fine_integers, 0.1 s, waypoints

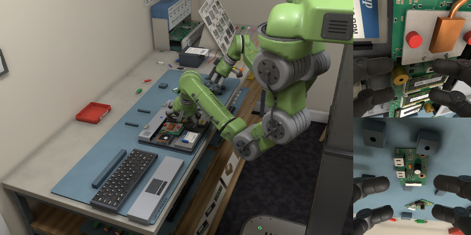R 463 -335 901, 54 5 -84, -19 98 -6, 43, tips 18 -30 131, 18 29 131, -18 29 130, -18 -29 131. L 486 -29 886, 31 -28 -91, 95 12 29, 38, tips 18 27 131, 18 -27 131, -18 -27 131, -18 27 130. Base. Camera -37 1088 1726, 36 -75 -55, -91 -40 -6
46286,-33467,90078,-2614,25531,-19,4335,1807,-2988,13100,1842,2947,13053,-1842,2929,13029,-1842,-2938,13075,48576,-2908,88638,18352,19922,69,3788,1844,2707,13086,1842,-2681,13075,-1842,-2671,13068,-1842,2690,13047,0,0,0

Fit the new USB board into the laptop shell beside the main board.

46297,-33727,90037,-2697,25419,17,4269,1808,-2972,13177,1842,2958,13045,-1842,2858,13017,-1842,-2948,13066,48673,-2875,88587,18372,19872,92,2343,1844,2781,13163,1842,-2246,12843,-1842,-2678,13059,-1842,2697,13039,14,8,6
